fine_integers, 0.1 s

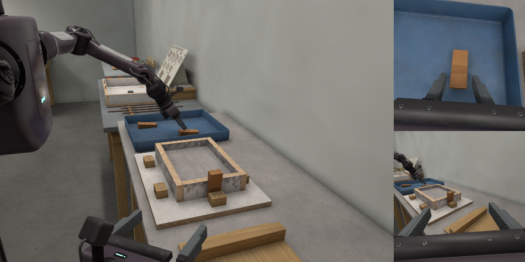R 340 -374 181, 70 71 -7, 71 -69 11, 110. L 602 433 34, 55 1 -83, 3 -100 0, 48. Base. Camera 259 -733 490, 31 88 -37, 95 -33 2
33955,-37442,18051,-18150,-8786,-17700,11000,60156,43293,3386,-30017,-474,-9096,4797,0,0,0

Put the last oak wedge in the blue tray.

33919,-37469,18046,-18143,-8791,-17712,11000,60069,42068,8020,-30096,139,-9102,6597,2,-2,0
